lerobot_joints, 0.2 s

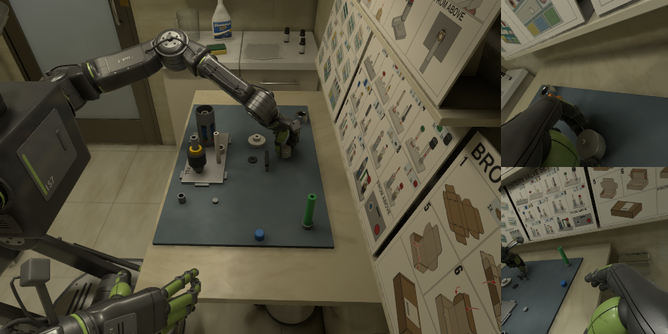R joints 74 98 -68 119 -48 41 -154, 402 -280 180, -1 82 -57, 100 1 -1, 96, tips 15 -12 123, 21 106 124, 4 106 125, -13 107 122, -28 104 102. L joints 106 22 -123 67 77 -73 97, 649 240 37, 0 0 -100, -65 -76 0, 34, tips 16 -20 124, 24 -69 126, 6 -68 125, -10 -40 61, -21 -39 55. Torso joints 343. Base. Camera 563 -555 674, -2 74 -67, 100 2 0
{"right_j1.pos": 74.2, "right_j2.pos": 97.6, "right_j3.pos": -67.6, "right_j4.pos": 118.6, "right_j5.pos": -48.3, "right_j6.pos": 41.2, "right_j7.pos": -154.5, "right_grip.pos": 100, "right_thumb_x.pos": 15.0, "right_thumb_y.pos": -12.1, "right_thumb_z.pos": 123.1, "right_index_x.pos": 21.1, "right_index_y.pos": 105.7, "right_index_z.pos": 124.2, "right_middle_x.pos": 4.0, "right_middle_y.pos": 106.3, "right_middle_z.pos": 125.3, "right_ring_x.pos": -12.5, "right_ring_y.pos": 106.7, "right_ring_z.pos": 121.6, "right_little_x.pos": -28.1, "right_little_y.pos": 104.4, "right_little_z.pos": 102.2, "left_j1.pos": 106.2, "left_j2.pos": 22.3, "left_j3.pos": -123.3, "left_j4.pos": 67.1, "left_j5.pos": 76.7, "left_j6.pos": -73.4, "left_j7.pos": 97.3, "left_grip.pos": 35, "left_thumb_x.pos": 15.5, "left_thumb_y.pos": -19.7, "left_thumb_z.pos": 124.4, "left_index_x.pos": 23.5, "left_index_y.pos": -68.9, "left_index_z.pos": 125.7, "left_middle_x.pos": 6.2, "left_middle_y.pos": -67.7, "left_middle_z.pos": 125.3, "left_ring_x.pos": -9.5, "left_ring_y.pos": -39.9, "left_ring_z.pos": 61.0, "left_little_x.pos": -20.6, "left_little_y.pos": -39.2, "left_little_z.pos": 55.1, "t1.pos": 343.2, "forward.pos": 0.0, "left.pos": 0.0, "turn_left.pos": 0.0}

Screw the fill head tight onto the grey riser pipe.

{"right_j1.pos": 74.2, "right_j2.pos": 97.7, "right_j3.pos": -67.7, "right_j4.pos": 118.7, "right_j5.pos": -48.2, "right_j6.pos": 41.2, "right_j7.pos": -154.6, "right_grip.pos": 100, "right_thumb_x.pos": 14.9, "right_thumb_y.pos": -12.0, "right_thumb_z.pos": 123.1, "right_index_x.pos": 21.1, "right_index_y.pos": 105.6, "right_index_z.pos": 124.3, "right_middle_x.pos": 3.9, "right_middle_y.pos": 106.3, "right_middle_z.pos": 125.3, "right_ring_x.pos": -12.6, "right_ring_y.pos": 106.7, "right_ring_z.pos": 121.6, "right_little_x.pos": -28.2, "right_little_y.pos": 104.3, "right_little_z.pos": 102.2, "left_j1.pos": 110.6, "left_j2.pos": 22.7, "left_j3.pos": -123.5, "left_j4.pos": 69.9, "left_j5.pos": 79.2, "left_j6.pos": -76.6, "left_j7.pos": 97.7, "left_grip.pos": 20, "left_thumb_x.pos": 16.4, "left_thumb_y.pos": -32.0, "left_thumb_z.pos": 122.4, "left_index_x.pos": 22.7, "left_index_y.pos": -62.9, "left_index_z.pos": 124.5, "left_middle_x.pos": 6.1, "left_middle_y.pos": -61.7, "left_middle_z.pos": 123.4, "left_ring_x.pos": -9.5, "left_ring_y.pos": -39.9, "left_ring_z.pos": 58.0, "left_little_x.pos": -20.6, "left_little_y.pos": -39.2, "left_little_z.pos": 53.1, "t1.pos": 343.4, "forward.pos": 0.0, "left.pos": 0.0, "turn_left.pos": 0.0}
